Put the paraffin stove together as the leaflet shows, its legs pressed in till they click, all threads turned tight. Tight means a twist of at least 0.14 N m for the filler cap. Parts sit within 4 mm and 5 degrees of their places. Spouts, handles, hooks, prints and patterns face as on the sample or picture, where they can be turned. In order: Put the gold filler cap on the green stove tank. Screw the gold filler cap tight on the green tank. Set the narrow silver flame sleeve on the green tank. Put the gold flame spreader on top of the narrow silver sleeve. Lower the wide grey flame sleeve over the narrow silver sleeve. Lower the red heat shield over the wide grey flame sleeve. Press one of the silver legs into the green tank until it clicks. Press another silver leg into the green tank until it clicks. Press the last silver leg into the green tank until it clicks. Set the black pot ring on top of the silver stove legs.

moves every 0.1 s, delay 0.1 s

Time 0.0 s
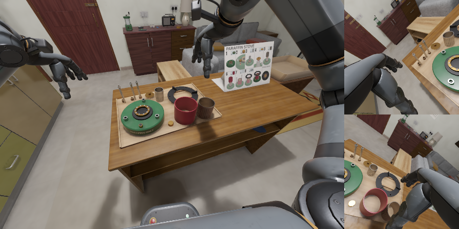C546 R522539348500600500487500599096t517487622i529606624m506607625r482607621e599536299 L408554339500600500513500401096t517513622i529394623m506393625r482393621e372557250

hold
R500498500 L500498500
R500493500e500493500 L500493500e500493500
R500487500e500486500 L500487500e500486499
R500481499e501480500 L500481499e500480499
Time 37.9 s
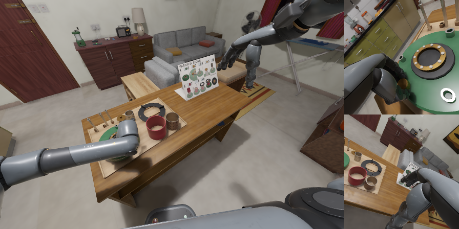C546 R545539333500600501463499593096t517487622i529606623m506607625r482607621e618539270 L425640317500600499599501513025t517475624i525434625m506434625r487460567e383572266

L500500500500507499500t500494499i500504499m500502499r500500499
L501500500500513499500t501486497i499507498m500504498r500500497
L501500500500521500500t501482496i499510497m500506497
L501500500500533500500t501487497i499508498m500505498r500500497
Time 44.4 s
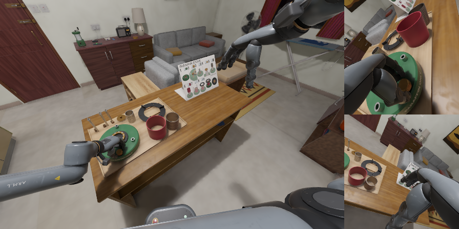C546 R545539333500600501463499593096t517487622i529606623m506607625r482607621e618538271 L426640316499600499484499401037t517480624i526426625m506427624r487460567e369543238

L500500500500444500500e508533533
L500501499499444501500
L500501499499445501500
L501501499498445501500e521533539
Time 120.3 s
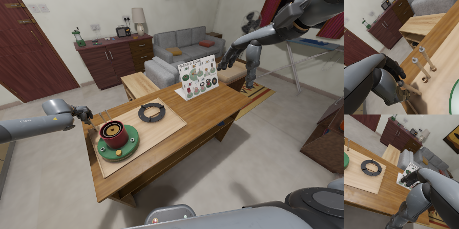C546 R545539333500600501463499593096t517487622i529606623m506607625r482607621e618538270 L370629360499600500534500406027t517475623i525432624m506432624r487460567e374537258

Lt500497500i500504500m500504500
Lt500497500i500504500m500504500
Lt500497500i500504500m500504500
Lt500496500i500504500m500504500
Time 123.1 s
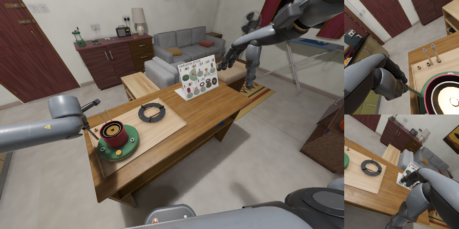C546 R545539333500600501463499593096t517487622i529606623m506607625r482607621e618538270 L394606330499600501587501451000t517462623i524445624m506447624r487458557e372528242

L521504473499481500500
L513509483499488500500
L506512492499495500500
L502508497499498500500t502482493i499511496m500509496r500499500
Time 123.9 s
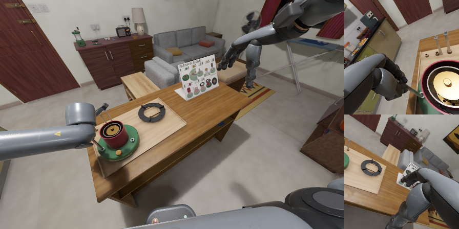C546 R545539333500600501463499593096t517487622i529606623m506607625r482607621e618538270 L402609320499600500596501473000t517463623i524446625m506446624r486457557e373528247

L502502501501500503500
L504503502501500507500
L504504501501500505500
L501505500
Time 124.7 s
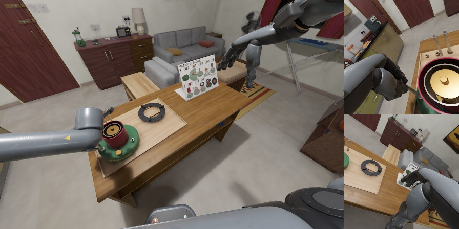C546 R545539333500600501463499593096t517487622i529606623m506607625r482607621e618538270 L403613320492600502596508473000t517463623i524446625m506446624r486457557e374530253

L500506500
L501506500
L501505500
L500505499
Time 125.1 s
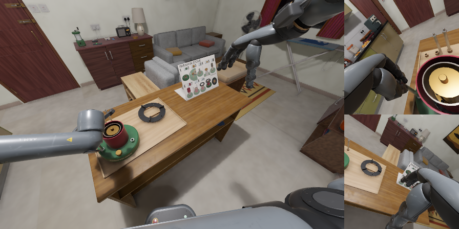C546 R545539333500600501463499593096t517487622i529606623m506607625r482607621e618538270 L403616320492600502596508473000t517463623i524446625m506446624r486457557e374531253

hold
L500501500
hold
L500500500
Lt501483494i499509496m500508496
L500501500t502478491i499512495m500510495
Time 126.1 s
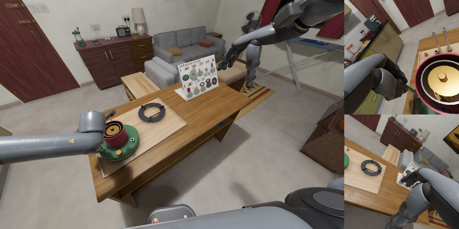C546 R545539333500600501463499593096t517487622i529606623m506607625r482607621e618538270 L403617321492600502596508473000t517462623i524446624m506446624r486457557e374532254

L500510499t504468484i499518492m500516491
L499511499
L500513500t505468483i499517492
L500515500
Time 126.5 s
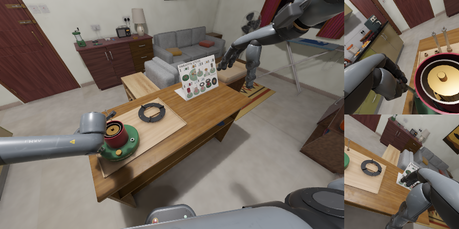C546 R545539333500600501463499593096t517487622i529606623m506607625r482607621e618538271 L402618321492600503596509473000t517461622i524446624m506446623r486457557e374532255

L499517500
L499519500
L498521500e503503508
L498522501e502504507
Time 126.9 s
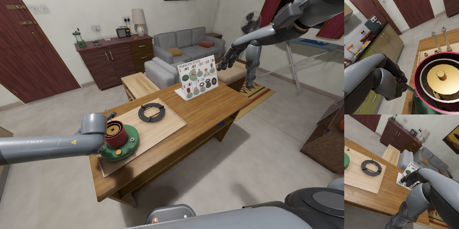C546 R545539333499600501463499593096t517487622i529606623m506607625r482607621e617539272 L402619321491600503596509473000t517459621i524444625m506448622r486457557e373533257

L497520501
L497520501t504472485m500508496
L497520500
L496519501
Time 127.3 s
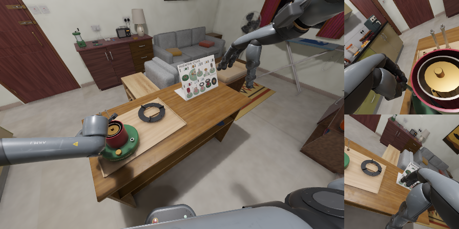C546 R545539333499600501463499593096t517487622i529606623m506607625r482607621e617538272 L403621321491600504596509473000t518457620i524445624m506454619r486457557e373533258

hold
L497503503499500500500
hold
L497504504t504473486i498520491m500508496
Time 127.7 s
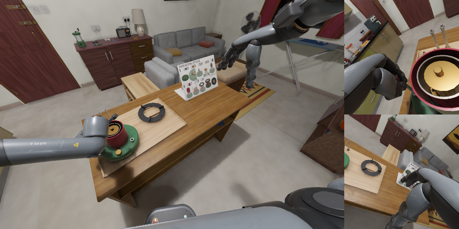C546 R545539333499600501463499593096t517487622i529606623m506607625r482607621e617538271 L403621321491600504596510473000t518456620i524445624m506454619r486457557e374533257

L499503501499500499500
hold
L499504501m500510495
Lt502483492i499513495m500506497
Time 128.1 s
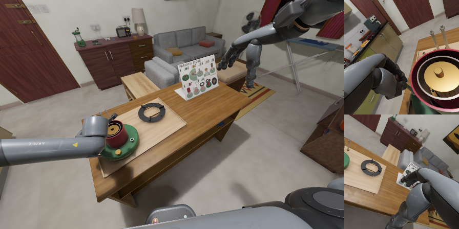C546 R545539333500600501463499593096t517487622i529606623m506607625r482607621e618538271 L403621321492600505596509473000t518456620i524444625m506453620r486457557e374533257

L499503501t500497499i500502500m500501500
Lt500501500i500499500m500499500
L499503501t500501500i500499500m500498500
Lt500501499i500498499m500497500
L499502501t500502499i500498499m500497500
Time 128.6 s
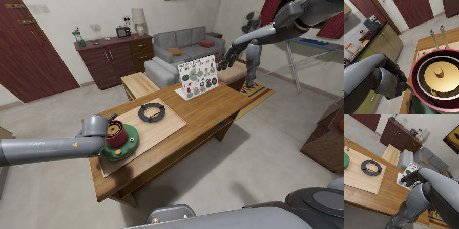C546 R545539333500600501463499593096t517487622i529606623m506607625r482607621e618538271 L403621321492600504596509473000t519458621i524442625m506453620r486457557e374533256

Lt499509501i501493499m500487503r500501503
Lt498518502i501487499m500476505r500502506
L500497502t498522503i502481499m500466506r500503507
L500489502t499516502i501485499m500469503r500502506
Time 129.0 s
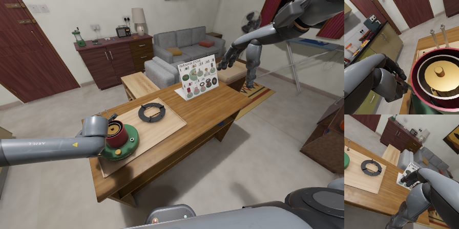C546 R545539333500600501463499593096t517487622i529606623m506607625r482607621e618538271 L403621321492600504596509473010t518465622i525435624m506444621r487458559e374533256

L499480502i500495500m500487501r500501504
L498470505500501500500i500502501m500501500r500500503
L494467514500503500500m500507500
L488477530499506499500t500501500m500506500
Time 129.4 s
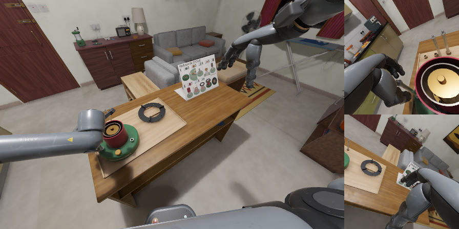C546 R545539333500600501463499593096t517487622i529606623m506607625r482607621e618538270 L403613322492600504596509473044t517481624i526422624m506418624r487460565e374530253

L482489544498508498500e504495509
L480497550498509498500e506497516
L480502550499509498500e507501519
L480504549499509498500
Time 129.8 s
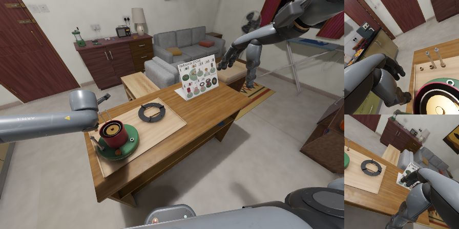C546 R545539333500600501463499593096t517487622i529606623m506607625r482607621e618538270 L396606339495600502592506462041t517482623i526424625m506424624r487460566e376528256

L481507547499509498500
L481510547499510499500
L482514545499509499500
L484517540499507499500e513513525
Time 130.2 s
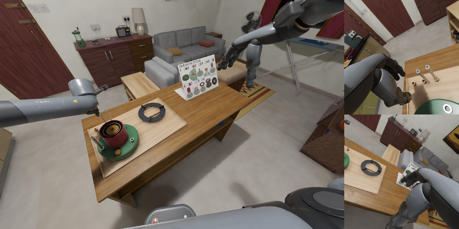C546 R545539333500600501463499593096t517487622i529606623m506607625r482607621e618538270 L387609360498600499586502449041t517482623i526424625m506424624r487460566e379531266

L488519530500505499500e512511521
L493518516501503500500
L497515505500502500500
L499508500
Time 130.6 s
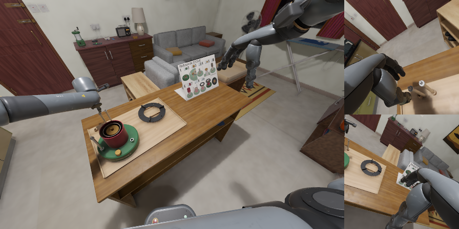C547 R545539333500600501463499593096t517487622i529606623m506607625r482607621e618538270 L382617373499600498582499442041t517482623i526424625m506424624r487460566e384536275

L500502500501500500500
hold
hold
L501505498t500496500i500505500m500504500
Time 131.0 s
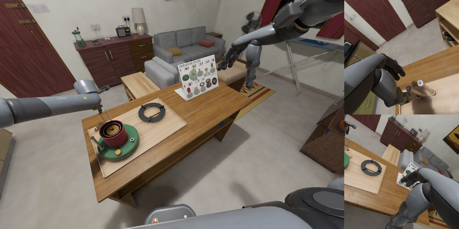C546 R545539333500600501463499593096t517487622i529606623m506607625r482607621e618538270 L381619374499600499581500442041t517482623i526424625m506424624r487460566e385537276

L501511497501500500500
L501515498t500496500i499506500m500504500
L501517499t500496500i499506500m500504500
L501518500t500496500i499506500m500504500
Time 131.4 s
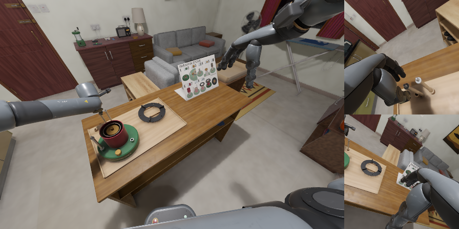C546 R545539333500600501463499593096t517487622i529606623m506607625r482607621e618538270 L382623373499600499581500442033t517478624i526429625m506428624r487460566e384539276

L500516500t500496500i499506500m500504500
L500511500t500496500i499506500m500504500
L500507499t500496500i499506500m500504500
L500503500t500496500i499506500m500504500
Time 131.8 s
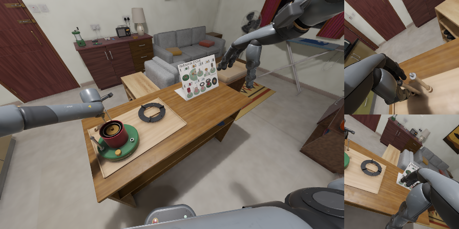C546 R545539333500600501463499593096t517487622i529606623m506607625r482607621e618538270 L382629373499600499581500442023t517474624i525436625m506433624r487460566e385543277

Lt500496500i499506499m500504500
Lt500496500i499506499m500504500
Lt500495500i499506500m500504500
Lt500495500m500504500
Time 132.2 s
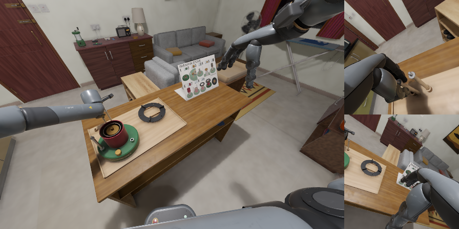C546 R545539333500600501463499593096t517487622i529606623m506607625r482607621e618538270 L382630373499600499581500442013t517470624i524444624m506438624r487460566e385543277

Lt500495500i500504500m500505500
Lt500495500m500505500
Lt500495500m500505500
Lt500495498i500503499m500502499
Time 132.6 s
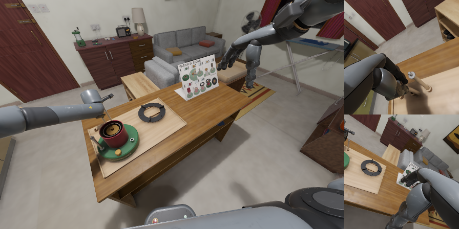C546 R545539333500600501463499593096t517487622i529606623m506607625r482607621e618538270 L382630373499600499581500442003t517465624i524448625m506442625r487460566e385543277

Lt501486494i499507497m500506496r500500498
Lt502477490i499512495m500510494r500500497
Lt502476490i499511495m500512494
Lt502478491m500513493r500500497
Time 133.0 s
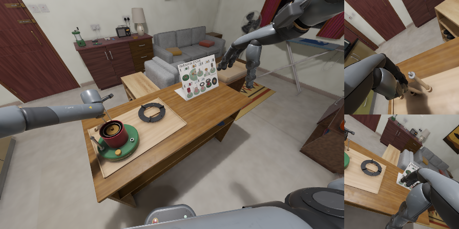C546 R545539333500600501463499593096t517487622i529606623m506607625r482607621e618538270 L382630373499600499581500442000t518461622i524452623m506442624r487460565e385543277

Lm500514493r500500497
L500499500
L500493500i499510496r500500497
L501485499500499500500
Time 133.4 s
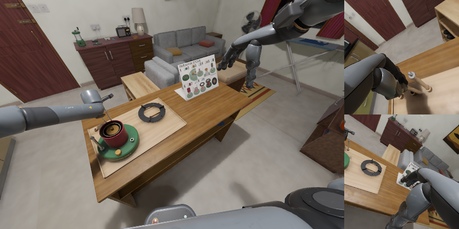C546 R545539333500600501463499593096t517487622i529606623m506607625r482607621e618538270 L382630373499600499581500442000t517461623i524452623m506442624r487460561e385543277

L504476498500498501500e499485497
L510471495499497502500r500499498
L521470490498495502500
L530472486497492502500
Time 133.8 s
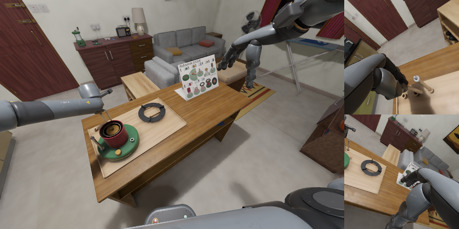C546 R545539333500600501463499593096t517487622i529606623m506607625r482607621e618538270 L384621372498600499583501444000t517461623i524452624m506442624r487460559e385538276

L535477484497490503500t503477490r500499498
L538482483496489504500
L536487485496490503500e514491514
L530493487496492502500
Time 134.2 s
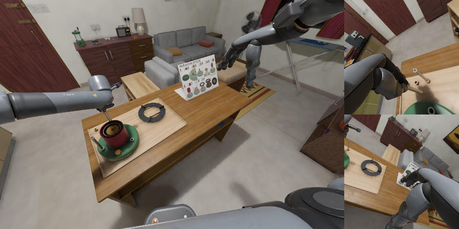C546 R545539333500600501463499593096t517487622i529606623m506607625r482607621e618538270 L398610365494600495590503456000t517461623i524452624m506442624r487458557e387533278

L520500491497494502500
L511504495498496501500
L504504497
L501502499
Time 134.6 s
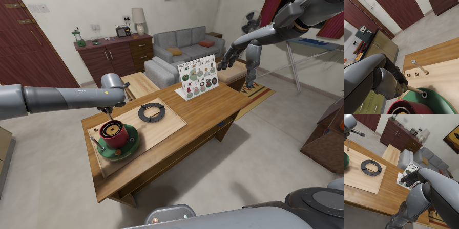C546 R545539333500600501463499593096t517487622i529606623m506607625r482607621e618538270 L408609361492599490594504465000t517461623i524452624m506442624r487458556e391532282

hold
hold
hold
L501502500
L502504501
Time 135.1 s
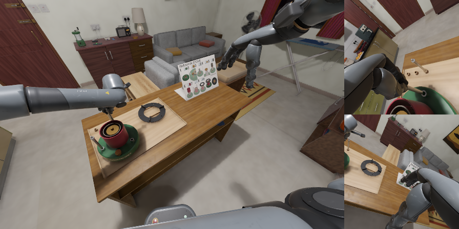C546 R545539333500600501463499593096t517487622i529606623m506607625r482607621e618538270 L408610361492599490594504465000t517461623i524452624m506442624r487458556e391532283

L501505501
L501505500
L500505499
L500505500m500515492r500499500
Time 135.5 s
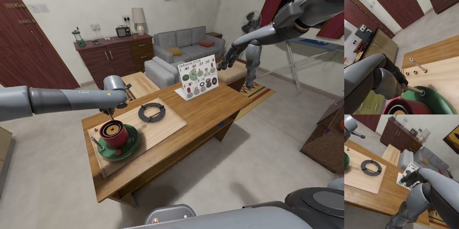C546 R545539333500600501463499593096t517487622i529606623m506607625r482607621e618538270 L409612361492599490594503465000t517461623i524452624m506442624r487458556e392533283

L500505500
L499505500
L499505500
L499505500500500499500
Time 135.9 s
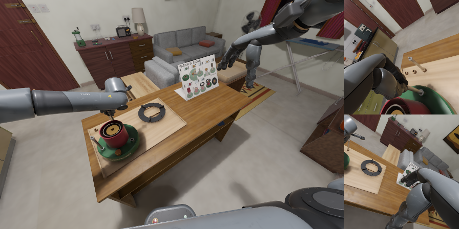C546 R545539333500600501463499593096t517487622i529606623m506607625r482607621e618538270 L409614361492599490594504465000t517461623i524452624m506443624r486457556e392534284

L499505500
L499505500
L500504500
hold
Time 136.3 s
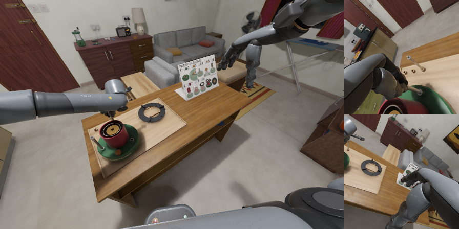C546 R545539333500600501463499593096t517487622i529606623m506607625r482607621e618538270 L409617361493599490594503465000t517461623i524452624m506443624r486457556e392535284

hold
hold
L500500500t505469485i499515493m500519489
L500501500t505467483i499516492m500520488
L500503500
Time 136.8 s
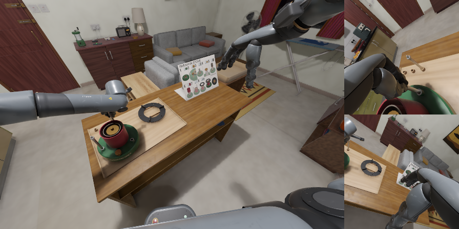C546 R545539333500600501463499593096t517487622i529606623m506607625r482607621e618538270 L409617361493599490594503465000t517461623i524452624m506443624r486457556e392536284

L500505500i499517492m500521488
L500506499
L500509499
L500511499t506466482m500521488
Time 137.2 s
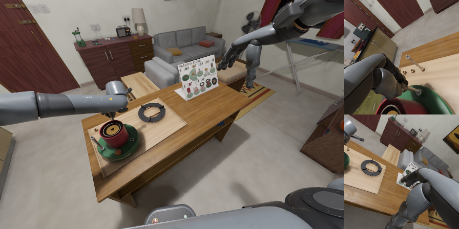C546 R545539333500600501463499593096t517487622i529606623m506607625r482607621e618538271 L408618362493599490594503465000t517461623i523453624m506443624r486457556e392536285

L499513499
L499514500499500499500
L499516499t506465481i499518491m500519491
L500518499
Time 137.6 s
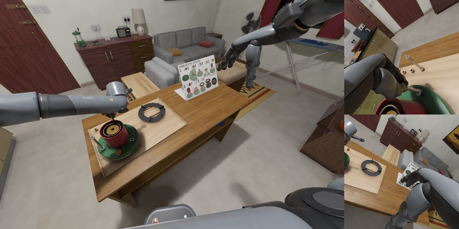C546 R545539333500600501463499593096t517487622i529606623m506607625r482607621e618538271 L408619362493599491594503465000t516461623i523453624m506443623r486457556e392537286

L499520499
L499518500
L499516499
L500516499e502503502
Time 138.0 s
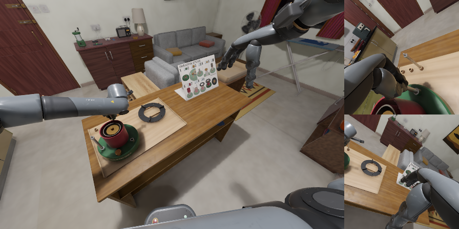C546 R545539333500600501463499593096t517487622i529606623m506607625r482607621e618538271 L408622362493599490594503465000t516461623i523453624m506443624r486457556e392539286

L500518499
L500517499
hold
hold
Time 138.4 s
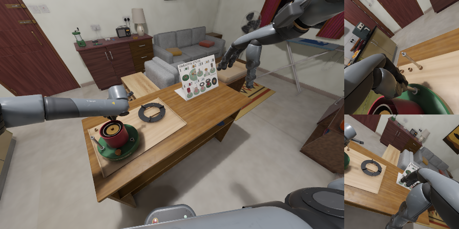C546 R545539333500600501463499593096t517487622i529606623m506607625r482607621e618538271 L408624362493599491594503465000t516460622i523453624m506442624r486457556e393539286

L500506499500500500500
L500501499
L500501499
hold
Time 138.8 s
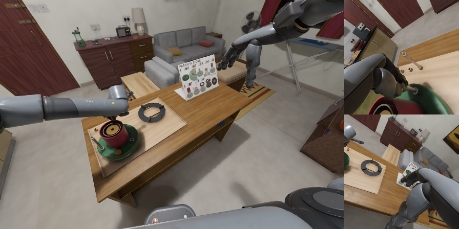C546 R545539333500600501463499593096t517487622i529606623m506607625r482607621e618538270 L409623361493599491594504465000t516461623i523453624m506442625r486457556e393538285

hold
L500501499t504472487i499514493m500516492
L500500500t501490497i500505498m500506498
Lt500501500i500499500m500499500
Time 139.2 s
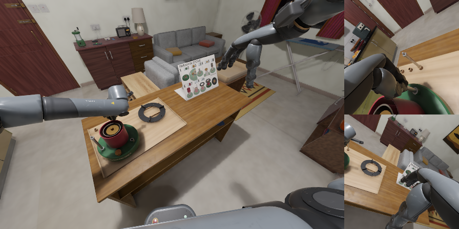C546 R545539333500600501463499593096t517487622i529606623m506607625r482607621e618538270 L409623361493599491594503465000t516461623i523453624m506442625r486457556e393538285

Lt500501500
L500500499t500501499i500499500m500498499
Lt500502499i500498500m500498499
Lt500505500i501493501m500495500r500501502
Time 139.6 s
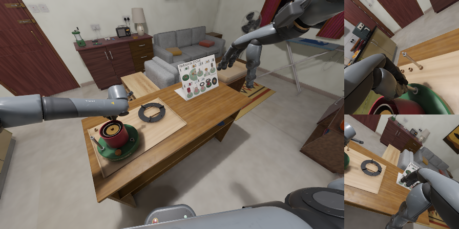C546 R545539333500600501463499593096t517487622i529606623m506607625r482607621e618538270 L409623361493599491594503465002t516463623i524451624m506440625r486457556e393538285

L500498500t500511501i502483501m500489500r500501505
L500491500t501515501i502479501m500486500r500503507
L500483500t501516501i502482500m500487500r500502507
L500472500t501509500i501487499m500493499r500501505
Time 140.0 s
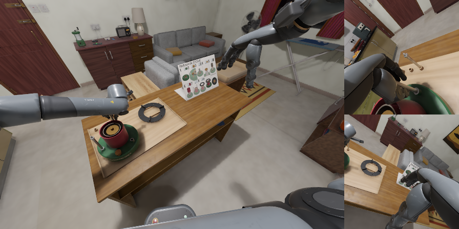C546 R545539333500600501463499593096t517487622i529606623m506607625r482607621e618538270 L409620361493599491594503465028t516475623i525434625m506428625r487459562e392538285

L499465501500502500500i501493500m500499500r500500503e495481491
L493468506501511499500t500501500r500500502
L486478511502520498500m500501500
L482489515502526498500
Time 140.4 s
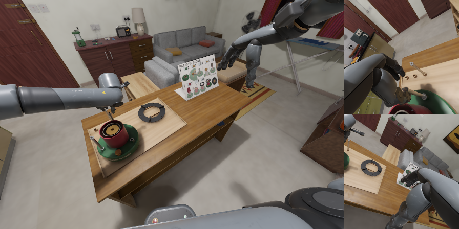C546 R545539333500600501463499593096t517487622i529606623m506607625r482607621e618538270 L406607363493599493589503455041t517482623i526424625m506424625r487460566e389531281

L481497516502528498500
L480503517501528497500
L481506517501528497500e490501486
L481508517502528497500
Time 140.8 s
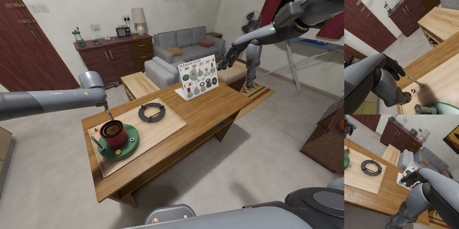C546 R545539333500600501463499593096t517487622i529606623m506607625r482607621e618538270 L398606371495600497563501422041t517482624i526424625m506425625r487460566e383531272

L481511517502528496500
L481517516500527496500
L483521515500524497500
L489521510501515498500
